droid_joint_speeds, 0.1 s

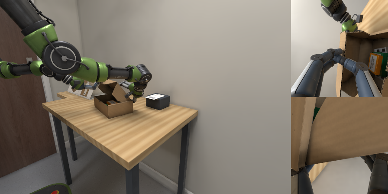R joints -2 23 60 35 -74 -115, 602 -10 108, -11 94 -33, -40 26 88, 99, tips 0 -58 146, 12 59 146, -12 57 147. L joints -41 -23 117 -23 -51 33, 466 3 198, 96 -28 -4, -4 0 -100, 0, tips 0 -7 136, 12 -1 144, -12 -1 144. Torso joints 668. Base. Camera 197 -758 325, 58 77 -28, 80 -60 0

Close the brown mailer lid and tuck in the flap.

[0.00, -0.01, 0.02, 0.00, 0.00, 0.00, 0.34, 0.000, 0.000, 0.000, 0.000, -0.015, -0.006, 0.000, 0.000, 0.000, 0.00, 0.03, -0.31, -0.35, 0.40, 0.27, 1.00, 0.000, 0.019, 0.020, 0.000, -0.035, 0.027, 0.000, -0.021, 0.019, 0.000, 0.000, 0.000, 0.00]
